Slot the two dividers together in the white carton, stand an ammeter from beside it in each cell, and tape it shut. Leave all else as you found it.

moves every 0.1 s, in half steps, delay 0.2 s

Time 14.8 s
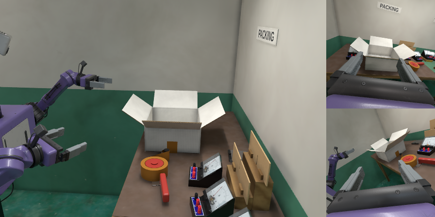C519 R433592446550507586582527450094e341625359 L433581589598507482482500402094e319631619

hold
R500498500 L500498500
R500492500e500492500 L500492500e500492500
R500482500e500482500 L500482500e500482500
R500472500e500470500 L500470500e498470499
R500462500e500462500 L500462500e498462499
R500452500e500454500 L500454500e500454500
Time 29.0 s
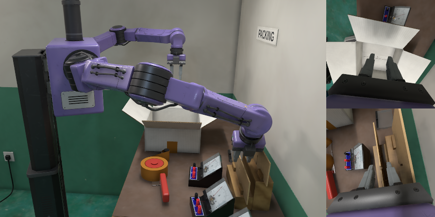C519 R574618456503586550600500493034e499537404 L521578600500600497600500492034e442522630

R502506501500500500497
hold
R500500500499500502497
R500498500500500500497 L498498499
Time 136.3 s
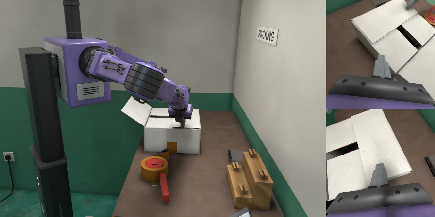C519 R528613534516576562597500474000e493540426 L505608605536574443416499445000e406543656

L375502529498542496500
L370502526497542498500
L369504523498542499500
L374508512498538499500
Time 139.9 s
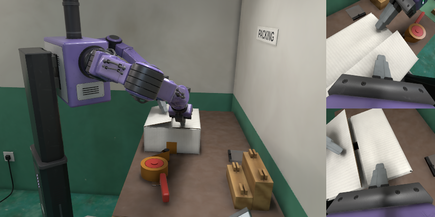C519 R528613534517576562597500474000e493540426 L508610552537577447418500443018e434536638

L514506476500490500500
L514502476500490500500
L524502482
L534502489
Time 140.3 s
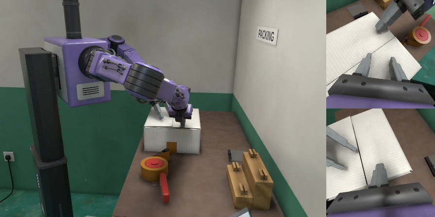C519 R528613534517576562597500474000e493540426 L510612548541577450422500437050e438536634

L542502494
L543502497
L530508498
L516514498
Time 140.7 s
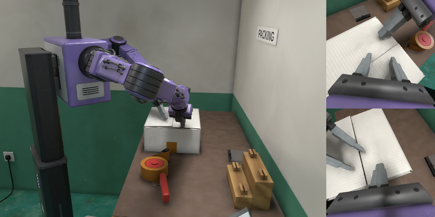C519 R528613534517576562597500474000e493540426 L516612546541577451423500436050e441537630

L504512501
hold
hold
R499460487
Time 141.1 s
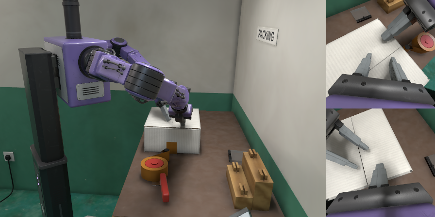C519 R528613534517576562597500474000e493540426 L518613546541577451423500436050e442539629

R493428471500500500540
R486434442503496499540 L502506501
R478472418504490501540e410454459
R476508400504486501520
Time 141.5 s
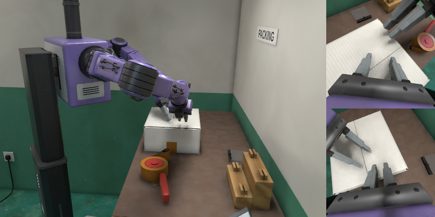C519 R527604529516576563597500475040e485536422 L518613546541576450423500436050e442539629

R475526390504486501500
R474534384506486502500
R474536384506484502500
R473536386507484500500
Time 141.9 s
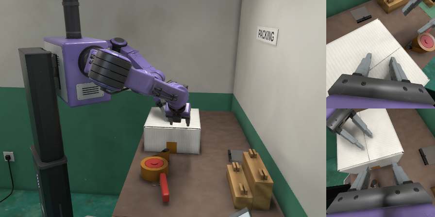C519 R522607510511575566598501483060e468530416 L518613546541577451423500436050e442539629

R471538385507484500500
R471538385507484500500e431512495
R472538383507484500500e446506498
R472536383507484500500
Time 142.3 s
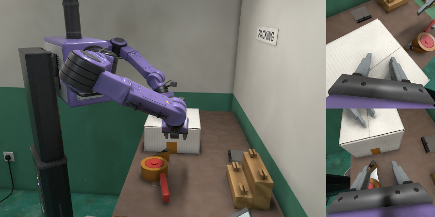C519 R517613489505571570600501492060e452532413 L518613546541577451423500436050e442539629

R472536383507484500500
R472536383507484500500
R472538383507486500500
R472536383507486500500e513510499
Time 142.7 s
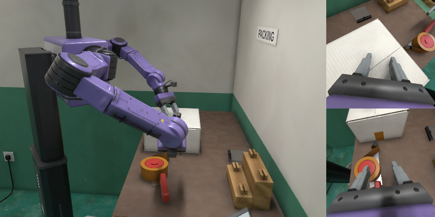C519 R512619468498568574600500502060e446534414 L518613546541577451423500436050e442539629

R473534388507486500500
R482524423
hold
hold
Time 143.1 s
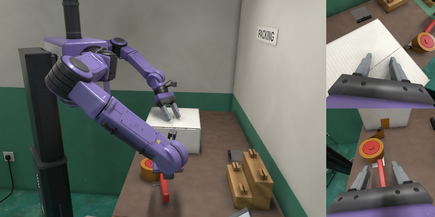C519 R507625449493564577600499509060e447536413 L518613546541577451423500436050e442539629

R501502498
hold
R502506501
R503532509499498502500
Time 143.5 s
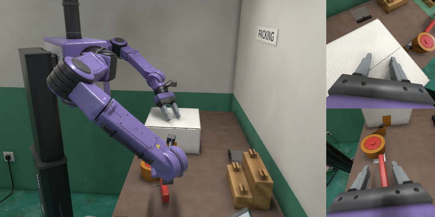C519 R507625448493564577600500510060e448536413 L518613546541577451423500436050e442539629

R504560519
R503576524
R502576523
R499566519498500499500e532530502
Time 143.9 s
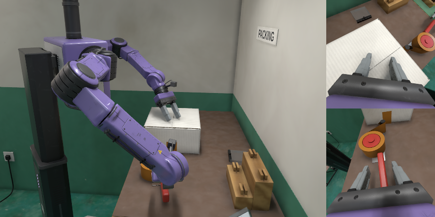C519 R507634450491564576599500511060e452540413 L518613546541577451423500436050e442539629

R499552512e529522503
R498532506e518510502
R501514503e502508501
hold
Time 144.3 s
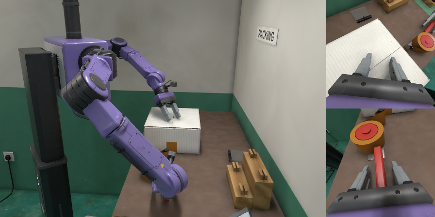C519 R507644453492564576599500511060e457545414 L518613546541577451423500436050e442539629

R503500499497500501460
R502500501499500502460
R502500501500500500460
R502500501500500500490
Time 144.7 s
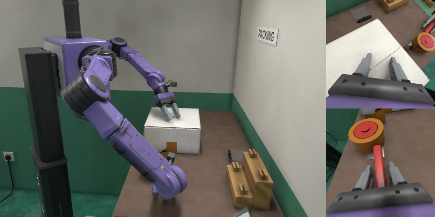C519 R507644453492565576599500511026e457546414 L518613546541577451423500436050e442539629

R502500501500500500490
R500500500500500500490
hold
hold
R502500501
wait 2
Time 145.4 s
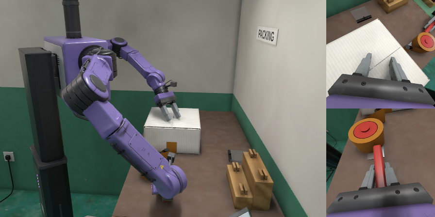C519 R507644453492565576599500511026e456546414 L518613546541577451423500436050e442539629

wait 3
R502500501
hold
hold
R512456501499502504500
R523414501501504510500
R545394501502508523500
R563402499501512532500
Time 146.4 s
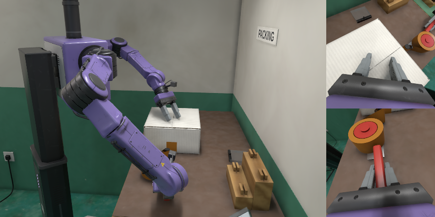C519 R509638453491566575599502510026e455542413 L518613546541577451423500436050e442539629

R580416498498514539500e565478507
R585428499497516541500e573486510
R583434502497516544500e577490515
R579434504496518543500
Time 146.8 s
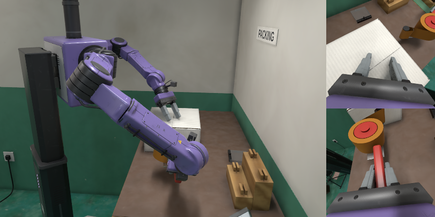C519 R521622452483565574597524501026e463537414 L518613546541577451423500436050e442539629

R574434508494516542500
R570434511494516542500
R562434515494516542500
R557432519494516542500
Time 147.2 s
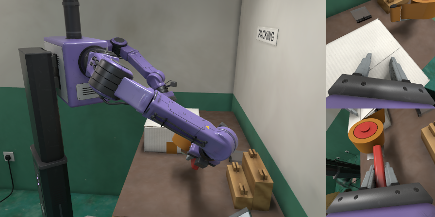C519 R535610453474563573587548490026e475536417 L518613546541577451423500436050e442539629

R548432525492516540500
R540434529491516542500
R533434534491514542500
R525432538491514542500
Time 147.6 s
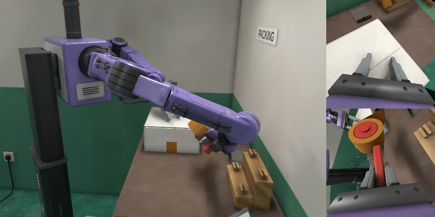C519 R544599457466560572570568477026e484538421 L518613546541577451423500436050e442539629

R517432543491514539500
R511432548491514539500
R503432553489514541500
R498432557489512541500
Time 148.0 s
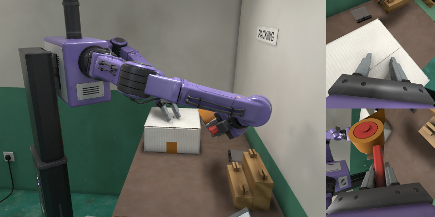C519 R547587464457556571548580465026e489538423 L518613546541577451423500436050e442539629

R491432561488512540500
R487432563488512540500
R482430567488512540500
R479432570488512540500
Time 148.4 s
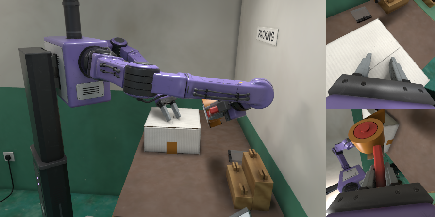C519 R546575474449552569524585453026e491538425 L518613546541577451423500436050e442539629

R479436575487510537500
R482444582488508533500
R491462597492506523500
R499480613496504514500
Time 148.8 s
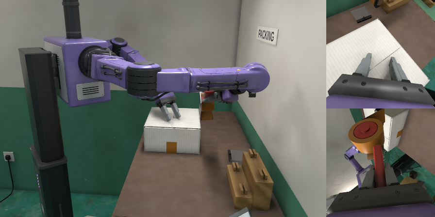C519 R542564487442546567501583444026e494539426 L518613546541577451423500436050e442539629

R507494623498502506500
R511500628499500502500
R510502629499500502500
R507500630497500501500e555512558 Le503502499
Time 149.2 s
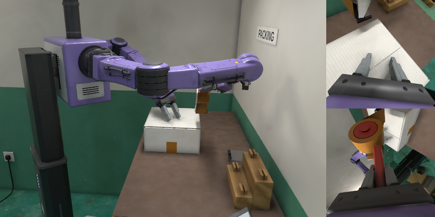C519 R542562508441546566495580440026e501539433 L518613546541577451423500436050e442539629

R500494630493500500500e553512562 Le503502499
R496490629488500499500e552510570
R489484628486500500500
R486482625484500502500
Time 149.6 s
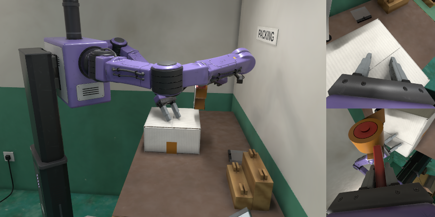C519 R542561531440550563494576435026e511541444 L518613546541577451423500436050e442539629

R483480626484500502500
R483480626483500501500
R485482627483500501500
R483482626482500502500
